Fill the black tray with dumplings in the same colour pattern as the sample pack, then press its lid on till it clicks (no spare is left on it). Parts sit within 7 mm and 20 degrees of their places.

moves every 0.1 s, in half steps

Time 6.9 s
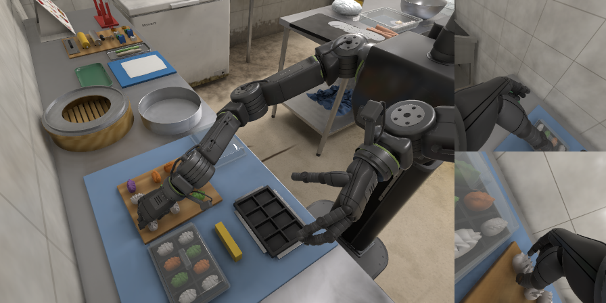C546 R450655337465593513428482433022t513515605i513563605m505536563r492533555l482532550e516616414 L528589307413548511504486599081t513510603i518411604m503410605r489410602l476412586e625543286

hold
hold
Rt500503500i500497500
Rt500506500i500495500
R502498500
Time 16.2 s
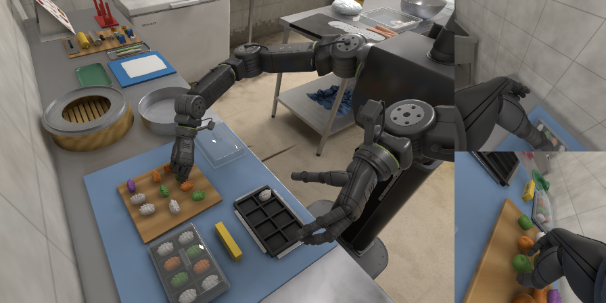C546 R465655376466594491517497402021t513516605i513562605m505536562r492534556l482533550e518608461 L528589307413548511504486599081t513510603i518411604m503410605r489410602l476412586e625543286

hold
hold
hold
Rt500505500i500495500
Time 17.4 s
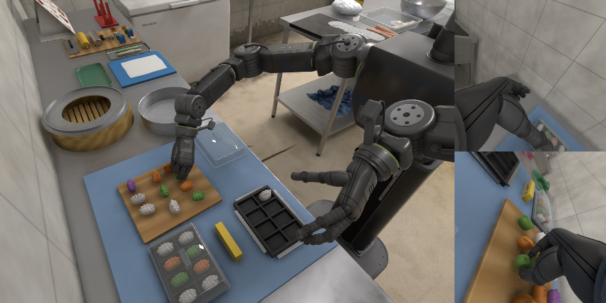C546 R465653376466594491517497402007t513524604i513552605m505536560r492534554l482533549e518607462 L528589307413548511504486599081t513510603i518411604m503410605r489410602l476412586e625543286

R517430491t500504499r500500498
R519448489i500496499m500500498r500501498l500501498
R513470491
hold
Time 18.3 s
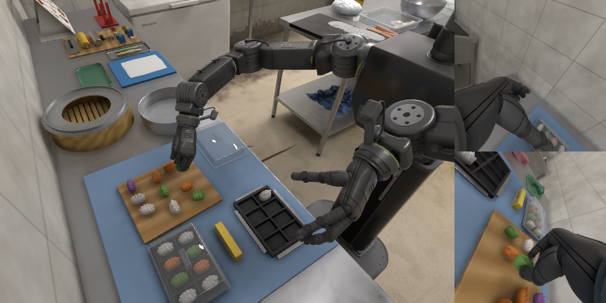C546 R467643375466594491517497402006t513525604i513551605m505536558r492535551l482534546e518604462 L528589307413548511504486599081t513510603i518411604m503410605r489410602l476412586e625543286

R504498500l500500501
Ri500497499
hold
Rt500504499
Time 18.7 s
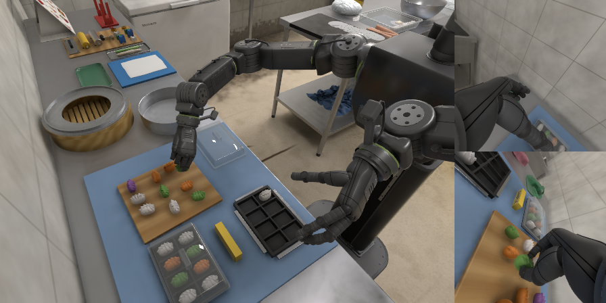C546 R467643375466594491517497402006t513525604i513551605m505536558r492535551l482534547e518604462 L528589307413548511504486599081t513510603i518411604m503410605r489410602l476412586e625543286

Rl500500499
hold
R508498495
R529494482500494500500
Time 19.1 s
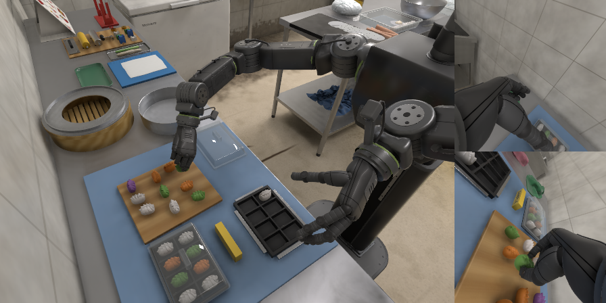C546 R467643374466594491517497402006t512526604i513551605m505536558r492535551l482534546e518604462 L528589307413548511504486599081t513510603i518411604m503410605r489410602l476412586e625543286

R555490464500490500500
R584486445502484500500e493496486
R601484434502482500500
R609486428502480498500
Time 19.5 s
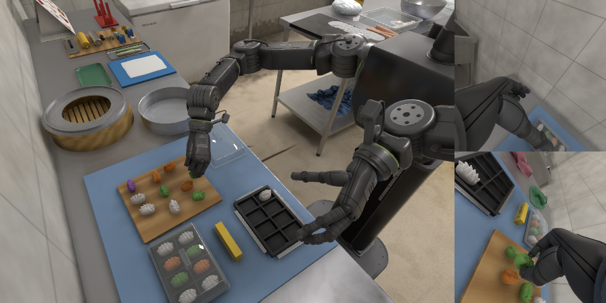C546 R480642366467594489525497403006t512526604i513551605m505536558r492535551l482534546e517603460 L528589307413548511504486599081t513510603i518411604m503410605r489410602l476412586e625543286

R613488425500478498500
R613492425500478498500
R613496425500478498500
R611504425500478500500
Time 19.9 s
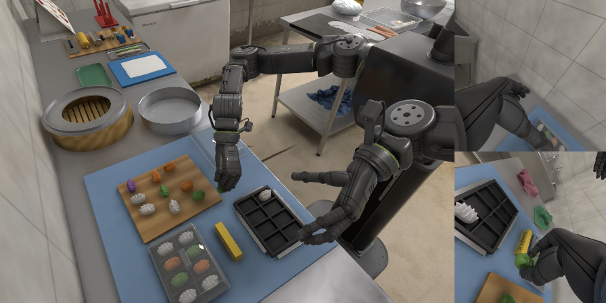C546 R499640353469594485537498407006t512526604i513551605m505536558r492535551l482534546e515606453 L528589307413548511504486599081t513510603i518411604m503410605r489410602l476412586e625543286

R611510425500478500500e487516433
R607516430500478498500
R599520434500480498500
R578530450500484498500
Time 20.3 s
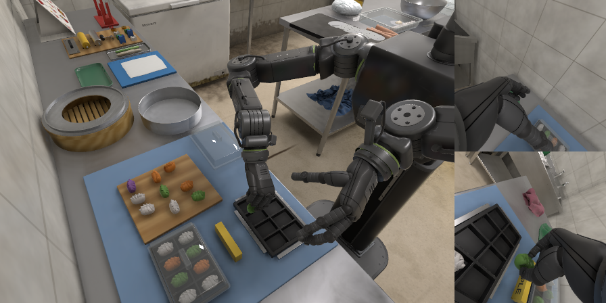C546 R518643340472594482549498413006t512526604i513551605m505536558r492535551l482534546e513609441 L528589307413548511504486599081t513510603i518411604m503410605r489410602l476412586e625543286

R556538466
R533546481498494500500
R517552493
R508554497
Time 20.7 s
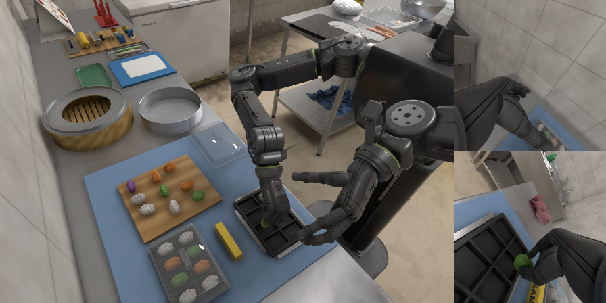C546 R525651335473594480553497415005t512526604i513551605m505536558r492535551l482534546e514614436 L528589307413548511504486599081t513510603i518411604m503410605r489410602l476412586e625543286

R502550500
R500534502
R502516502
hold
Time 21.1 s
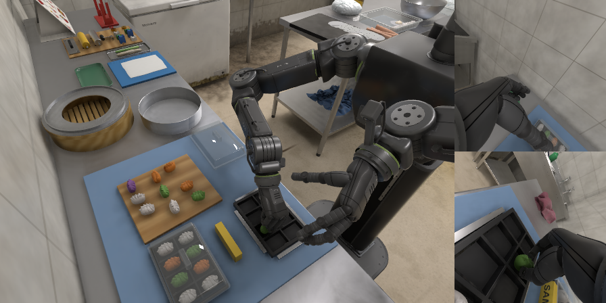C546 R525658335473594480553497415005t512526604i513551605m505536558r492535551l482534546e515617436 L528589307413548511504486599081t513510603i518411604m503410605r489410602l476412586e625543286

hold
R502498504
R500498506
R500498506
hold
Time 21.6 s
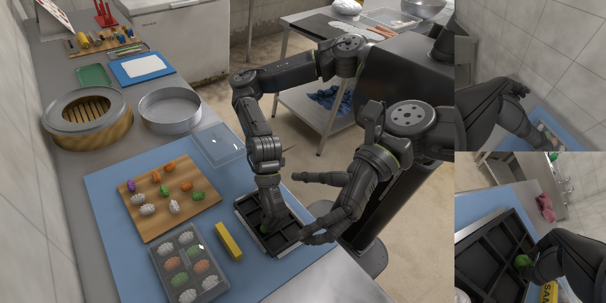C546 R525658336473594480553497415005t512526604i513551605m505536558r492535551l482534546e515617437 L528589307413548511504486599081t513510603i518411604m503410605r489410602l476412586e625543286

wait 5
R500500502
hold
hold
R502498502
hold
hold
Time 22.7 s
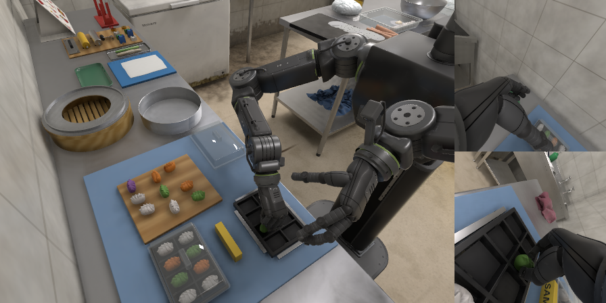C546 R525658336473594480553497415005t512526604i513551605m505536558r492535551l482534546e515617437 L528589307413548511504486599081t513510603i518411604m503410605r489410602l476412586e625543286

Rt500502500i500498500
Rt501497500i500503500m500500502r500500502l500500501
R502496502t501493500i500508500m500501503r500498503l500500502
R502494502t501492500i500508500m500501503l500500502
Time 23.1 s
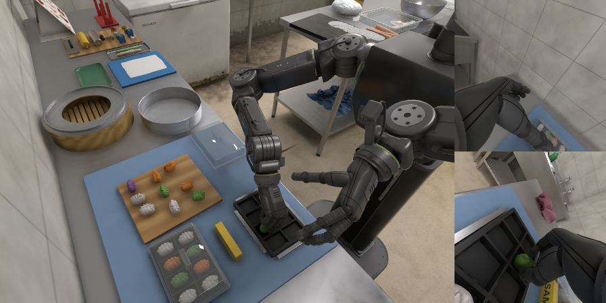C546 R525658336473594480553497415011t513523604i513556605m505536559r492534553l482534547e515617437 L528589307413548511504486599081t513510603i518411604m503410605r489410602l476412586e625543286

R500476502t500493500i500507500m500500502r500500503l501499503
R500448502t500497500i500503500
R481432515500502500500m500500501l500500501
R451432538500504500500m500500501
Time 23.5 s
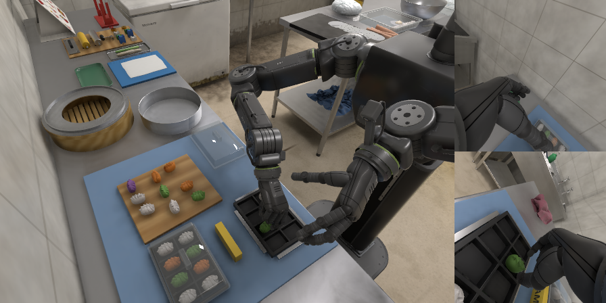C546 R524651337473594480553497415020t513517604i513562605m505537561r492534556l482533550e514614438 L528589307413548511504486599081t513510603i518411604m503410605r489410602l476412586e625543286

R422446558500504500500
R405462571500506500500
R397476576500506500500
R395484576500508500500
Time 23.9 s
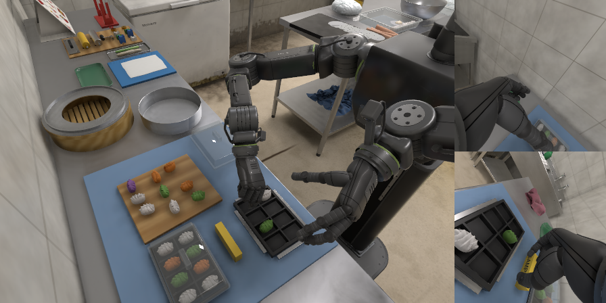C546 R509643348472594481550497414020t513517604i513562605m505537562r492534556l482533550e514608449 L528589307413548511505486599081t513510603i518411604m503410605r489410602l476412586e625543286

R395490576500506502500e510478551
R395494576500506502500e509478543
R393498576500508502500
R395500576500508502500
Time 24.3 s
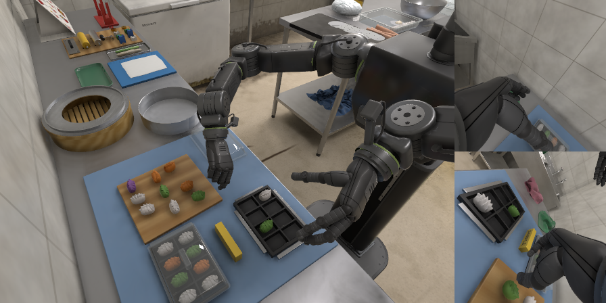C546 R489642361471594481547497412020t513517604i513562605m505537562r492534556l482533550e516604458 L528589307413548511504486599081t513510603i518411604m503410605r489410602l476412586e625543286

R396504578500508502500
R396506578500506502500
R395508576500506502500
R397510576500506502500
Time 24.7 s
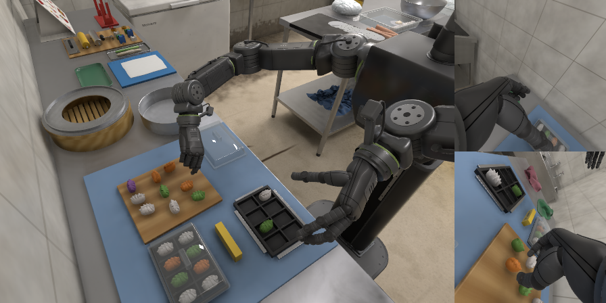C546 R470643375470594482543497410020t513517604i513562605m505537562r492534556l482533550e517604460 L528589307413548511504486599081t513510603i518411604m503410605r489410602l476412586e625543286

R409512567500506502500
R426510556500506502500
R453506536
R477502518
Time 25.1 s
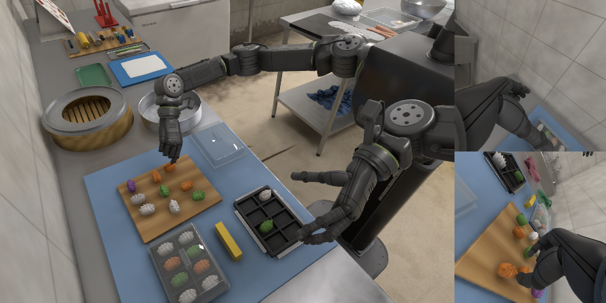C546 R455645386469593482540496409020t513517604i513562605m505537562r492534556l482533550e516605458 L528589307413548511504486599081t513510603i518411604m503410605r489410602l476412586e625543286

hold
R502498500
hold
hold
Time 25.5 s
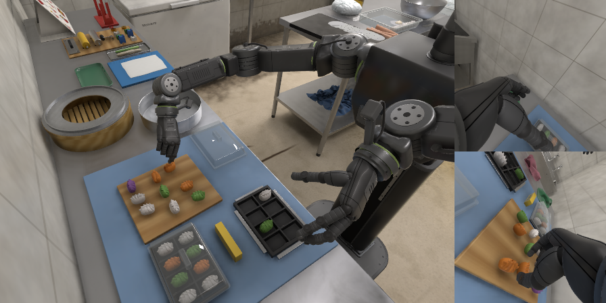C546 R454645386469593483540497408020t513517604i513562605m505537562r492534556l482533550e516605457 L528589307413548511504486599081t513510603i518411604m503410605r489410602l476412586e625543286

hold
hold
R504498498
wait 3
R504520498t500498500i500502500
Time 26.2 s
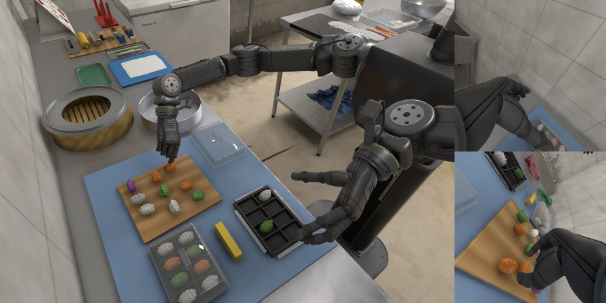C546 R454645386468593483540497408020t513517604i513562605m505537562r492534556l482533550e516605457 L528589307413548511504486599081t513510603i518411604m503410605r489410602l476412586e625543286

R504542498e499510492
R504554498
R502550500
R504534500
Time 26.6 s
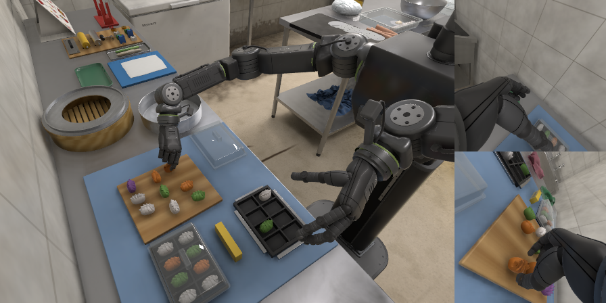C546 R455653386469593483540497408022t513515604i513564605m505537562r492534556l482533550e516607456 L528589307413548511504486599081t513510603i518411604m503410605r489410602l476412586e625543286

hold
hold
hold
Rt500503500i500498500
Rt500508500i500492500
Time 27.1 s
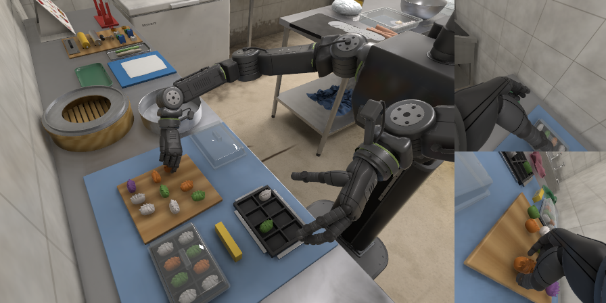C546 R455656386468593483540497408022t513516604i513563605m505537562r492534556l482533550e516608456 L528589307413548511504486599081t513510603i518411604m503410605r489410602l476412586e625543286

Rt500501500i500498500
Rt500504500i500496500m500500498r500500498l500500499
Ri500497500m500500501r499500500l500499500
Ri500496500m500500501
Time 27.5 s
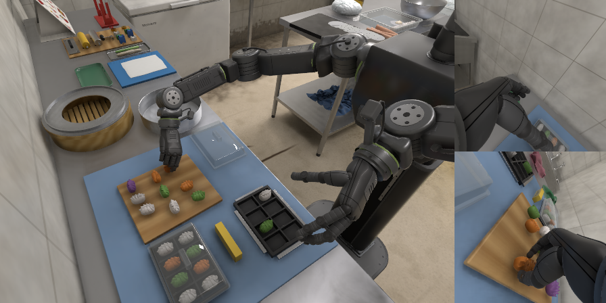C546 R455656386468593483540497408014t513521604i513558605m505537561r492534555l482533549e516608456 L528589307413548511504486599081t513510603i518411604m503410605r489410602l476412586e625543286

Rt500503500i500496500r500500501
Rt500503500
Rt500501500i500499500
Rt500504500i500495499m500500499r500500499
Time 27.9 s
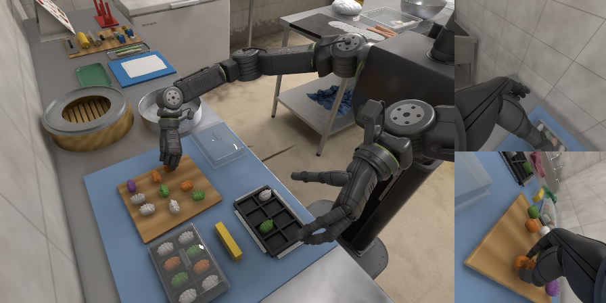C546 R455656386468593483540497408011t513523604i513555605m505537563r492534556l482532550e516608456 L528589307413548511504486599081t513510603i518411604m503410605r489410602l476412586e625543286

R502494500t500504499m500500497r500500497l501501498
R504468500
R506442498t500504499i501496499m500500497
R514430493r500501498l500500498
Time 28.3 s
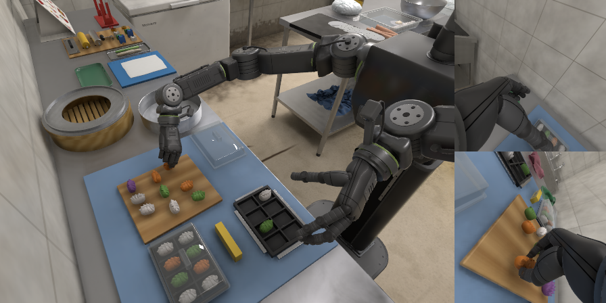C546 R455650385468593483540497408007t513525604i513552605m505537559r492534553l482533548e516606458 L528589307413548511504486599081t513510603i518411604m503410605r489410602l476412586e625543286

R519436489m500500498
R517458491
hold
hold
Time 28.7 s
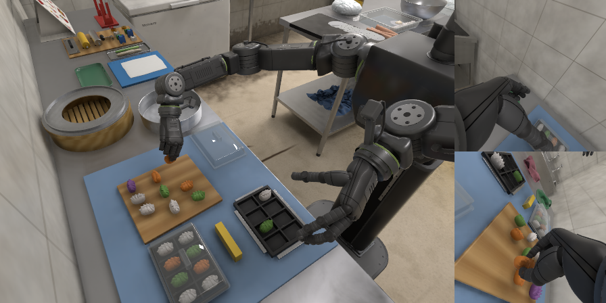C546 R457643384468593483540497408007t513525604i514552605m506537558r492535551l482533546e516604459 L528589307413548511504486599081t513510603i518411604m503410605r489410602l476412586e625543286

hold
R531492482500502500500
R561488461
R592484443500504498500r500500499
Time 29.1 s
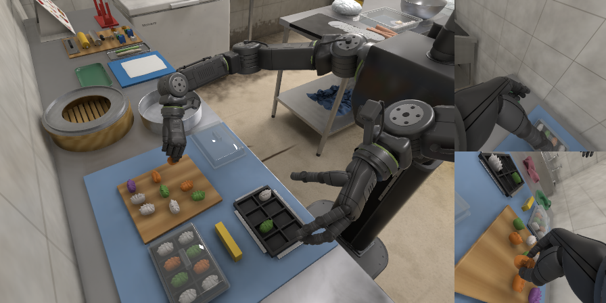C546 R461642381468593484539497408007t513525604i514552605m506537558r492535551l482533546e517604460 L527589307413548511504486599081t513510603i518411604m503410605r489410602l476412586e625543286

R609484434500504498500e505488518
R617486427500504498500e500490506
R619488425500504498500
R621492425500504498500
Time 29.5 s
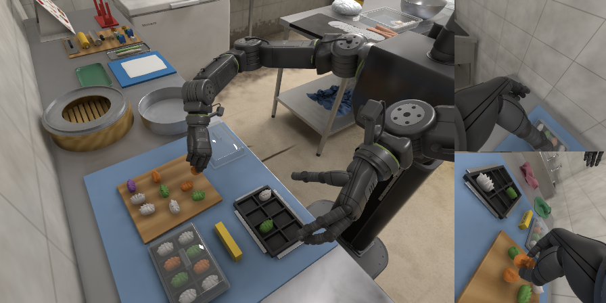C546 R480640369468594485537498407007t513525604i514552605m506537558r492535551l482533546e517602462 L528589307413548511504486599081t513510603i518411604m503410605r489410602l476412586e625543286

R621496425500504498500
R621502425500504498500
R619506425500504498500
R617512427500504498500
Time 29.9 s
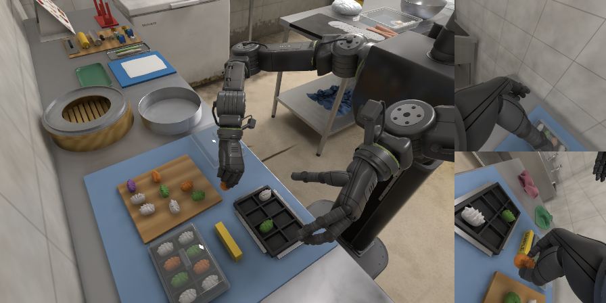C546 R501641356469594486534498406007t513525604i514552605m506537558r492535551l482533546e515604456 L528589307413548511504486599081t513510603i518411604m503410605r489410602l476412586e625543286

R609518432500504498500
R588528445500504498500
R563538463
R539548479
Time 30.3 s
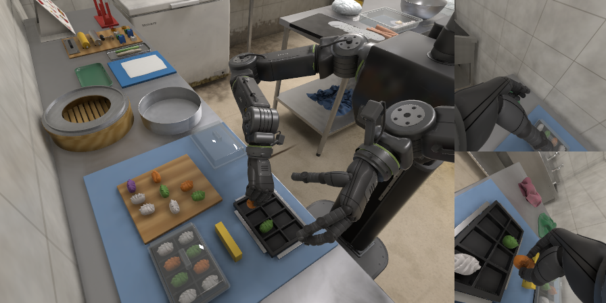C546 R517645346469594488532498405007t513525604i514552605m506537558r492535551l482533546e514610446 L528589307413548511504486599081t513510603i518411604m503410605r489410602l476412586e625543286

R519554491e505524490
R508556497e506520498
R504552500
R504534500
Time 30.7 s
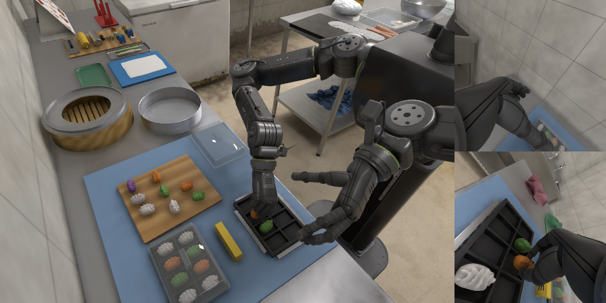C546 R520655345469594487532498405007t513525604i514552605m506537558r492535551l482533546e515614445 L528589307413548511504486599081t513510603i518411604m503410605r489410602l476412586e625543286

R502516500
hold
hold
R502498502
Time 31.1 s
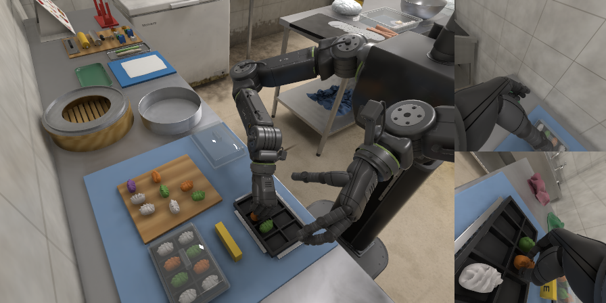C546 R520657344469594487532497405007t513525604i514552605m506537558r492535551l482533546e515615445 L528589307413548511504486599081t513510603i518411604m503410605r489410602l476412586e625543286

hold
hold
hold
R502496500t499500500i500501500m500500501r500500501l500500501
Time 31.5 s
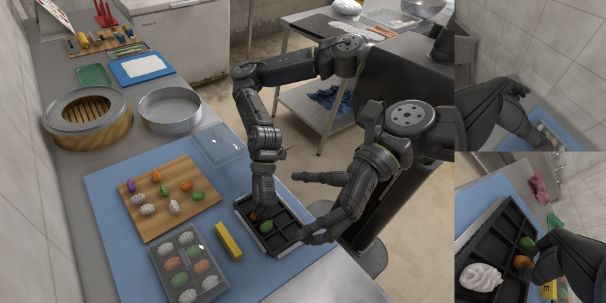C546 R520657345469594487532497405007t513525604i514552605m506537558r492535551l482533546e515615445 L528589307413548511504486599081t513510603i518411604m503410605r489410602l476412586e625543286

Rt499495500i499506500m500499503r500500502l500500502
R502490500t499493500i499509500m500500505l500500503
R500464502t500493500i499507500m500500503r500500502
R492438503500502500500t500496500
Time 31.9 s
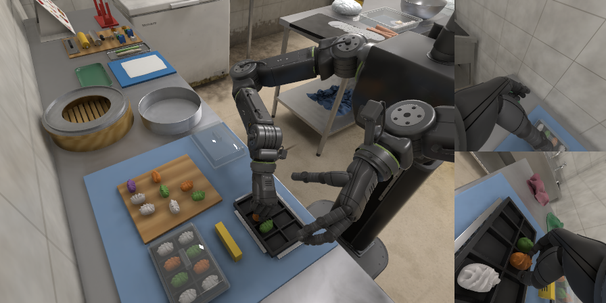C546 R520655345469594487532498405017t512519604i513560605m506536562r492535553l482533549e515614445 L528589307413548511504486599081t513510603i518411604m503410605r489410602l476412586e625543286

R474430504498512500500r500500502l500500501
R452440506496524500500
R428456507494536500500
R410470509492542501500r500499501
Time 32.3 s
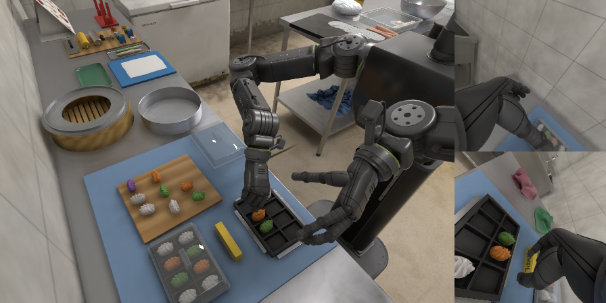C546 R512644345468594489520496402020t512517604i512562605m506536562r492535555l482533550e514610446 L528589307413548511504486599081t513510603i518411604m503410605r489410602l476412586e625543286

R402480509492546501500
R400486510492548503500
R400494510492548503500
R402498509492548503500
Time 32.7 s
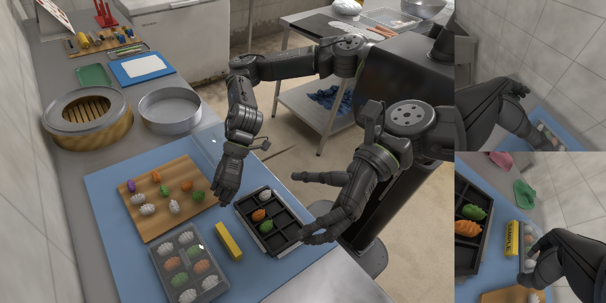C546 R494642347466594494492491401020t512517604i512562605m506536562r492534556l482533550e514609447 L528589307413548511504486599081t513510603i518411604m503410605r489410602l476412586e625543286

R402502509492546503500
R400506510492546503500
R401510512492546503500e496504474
R405514511492546503500
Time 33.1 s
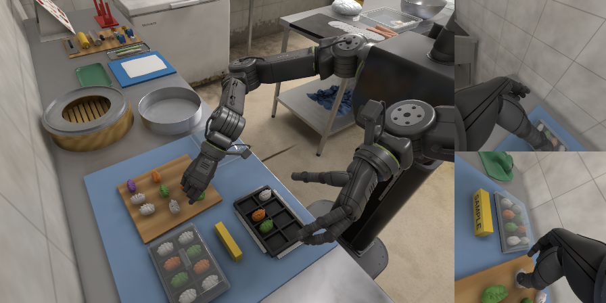C546 R476643349465593500465486407020t512517604i512562605m506536562r492534556l482533550e514611444 L528589307413548511504486599081t513510603i518411604m503410605r489410602l476412586e625543286

R418512508494540502500
R436510507494532502500
R462506503
hold
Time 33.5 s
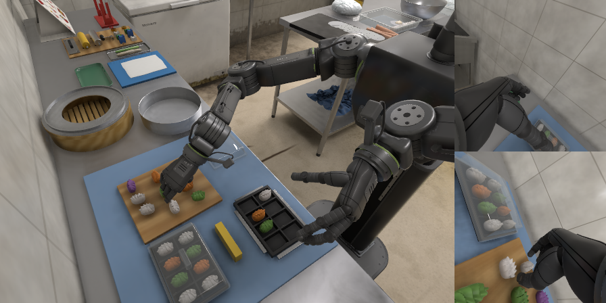C546 R463645350465593504447483417020t512517604i512562605m506536562r492534556l482533550e513612440 L528589307413548511504486599081t513510603i518411604m503410605r489410602l476412586e625543286

R498500500500502502500
hold
hold
R502520500t500498500i500502500
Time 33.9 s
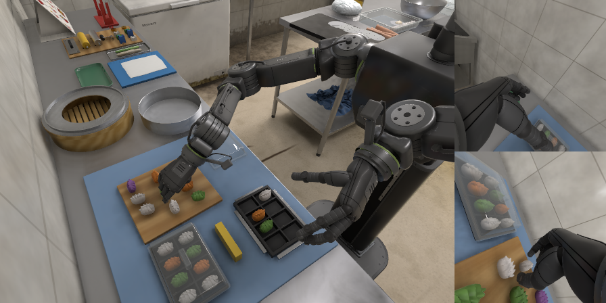C546 R463645350464593504446483418020t512517604i512562605m506536562r492534556l482533550e513612439 L528589307413548511504486599081t513510603i518411604m503410605r489410602l476412586e625543286

R502542498
R502556498
R502552498
R504534500
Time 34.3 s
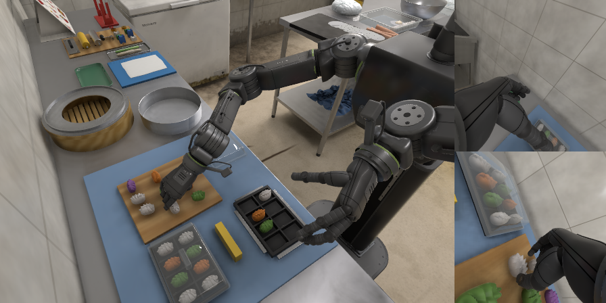C546 R463653350464593504446483418022t512515604i512563605m506536562r492534556l482533550e515615439 L528589307413548511504486599081t513510603i518411604m503410605r489410602l476412586e625543286

hold
hold
R502500500
hold
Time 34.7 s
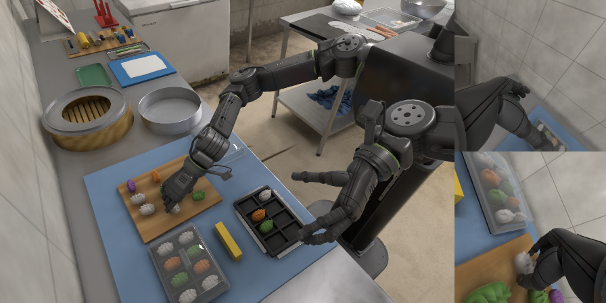C546 R463655350464593504446483418023t512515604i512563605m506536562r492534556l482533550e515616439 L528589307413548511504486599081t513510603i518411604m503410605r489410602l476412586e625543286

hold
Rt500503500i500497500
Rt500505500i500492500
Ri500495500
Rt500504500i500495500
